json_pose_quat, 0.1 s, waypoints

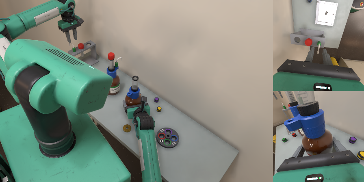R 505 298 863, 35 87 -34, 93 -37 0, 89. L 405 766 1016, 1 0 -100, -99 -14 -1, 30. Base. Camera 16 -303 1768, 44 53 -73, 80 -59 6
{"right": {"position": [0.505, 0.298, 0.863], "rotation": [0.322, -0.679, -0.458, -0.475], "gripper": 0.089}, "left": {"position": [0.405, 0.766, 1.016], "rotation": [0.003, -0.754, 0.657, -0.001], "gripper": 0.030}, "base": [0.000, 0.000, 0.000]}

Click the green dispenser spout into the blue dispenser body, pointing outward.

{"right": {"position": [0.504, 0.299, 0.863], "rotation": [0.326, -0.681, -0.457, -0.471], "gripper": 0.079}, "left": {"position": [0.402, 0.762, 0.971], "rotation": [0.005, -0.753, 0.659, -0.001]}}
